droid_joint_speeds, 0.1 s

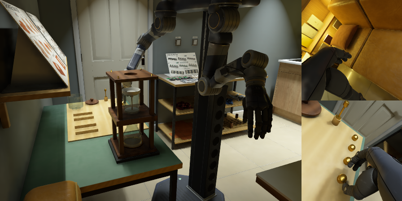R joints 92 64 -141 90 25 -74 147, 232 -485 58, 0 0 -100, -28 -96 0, 39, tips 15 20 124, 24 74 125, 6 74 125, -10 40 66, -21 39 59. L joints 84 -6 -8 123 17 -84 -27, 223 480 237, 0 0 -100, -70 -72 0, 96, tips 15 12 123, 21 -106 124, 4 -106 125, -13 -107 122, -28 -104 102. Torso joints 765. Base. Camera 853 857 547, -51 -80 -32, -85 53 0

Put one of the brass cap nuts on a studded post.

[-0.03, -0.09, -0.01, -0.12, -0.04, 0.04, 0.01, 0.59, 0.000, 0.000, 0.000, 0.000, 0.000, 0.000, 0.000, 0.000, 0.000, 0.000, 0.000, 0.000, 0.000, 0.000, 0.000, 0.00, 0.00, 0.00, 0.00, 0.00, 0.00, 0.00, 0.00, 0.000, 0.000, 0.000, 0.000, 0.000, 0.000, 0.000, 0.000, 0.000, 0.000, 0.000, 0.000, 0.000, 0.000, 0.000, -0.001, 0.000, 0.000, 0.00]
